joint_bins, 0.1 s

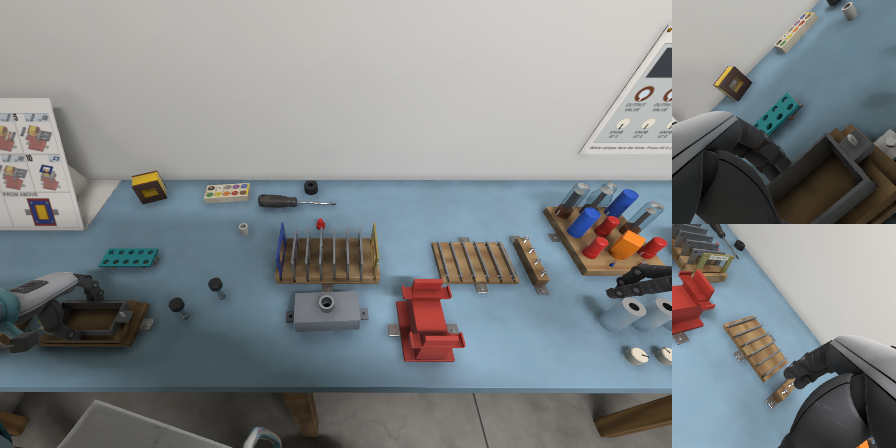R joints 60 93 -64 129 80 -46 10, 384 -335 194, 0 -1 -100, 87 50 0, 96, tips 15 -12 123, 21 106 124, 4 106 125. L joints 73 113 -118 118 12 -18 79, 247 533 43, 1 0 -100, -97 -26 -1, 55, tips 15 -10 124, 21 -79 126, 4 -80 126. Torso joints 381. Base. Head 15 48. Camera 121 21 576, 65 17 -74, 26 -97 0

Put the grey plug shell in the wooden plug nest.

128 128 128 128 128 128 128 255 128 128 128 128 128 128 128 128 128 129 128 127 128 127 128 128 106 128 128 128 128 128 128 128 128 128 128 128 128 128 128 128
